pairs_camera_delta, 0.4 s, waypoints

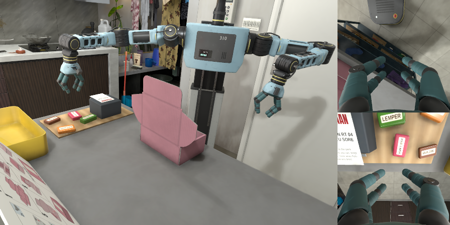R -474 -117 1103, -16 87 46, -65 26 -71, 34, tips 18 -25 131, 19 25 131, -19 26 131, -19 -25 131. L 424 -5 1015, -29 89 35, 94 33 -6, 33, tips 18 25 131, 19 -25 131, -19 -25 131, -19 24 131. Base. Camera 1334, 8 -91 -40

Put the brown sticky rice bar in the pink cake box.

R: position x=-1 y=+0 z=+0 index index_x=+0 index_y=+0 index_z=+1 middle middle_x=+0 middle_y=+0 middle_z=+0 ring ring_x=+0 ring_y=+0 ring_z=+0 | L: position x=-1 y=+0 z=+0 grip=+1 thumb thumb_x=+0 thumb_y=+0 thumb_z=+0 index index_x=+0 index_y=+0 index_z=+0 middle middle_x=+0 middle_y=+0 middle_z=+1 ring ring_x=+0 ring_y=+0 ring_z=+0 | base forward=-6 left=-83 turn_left=+10.7
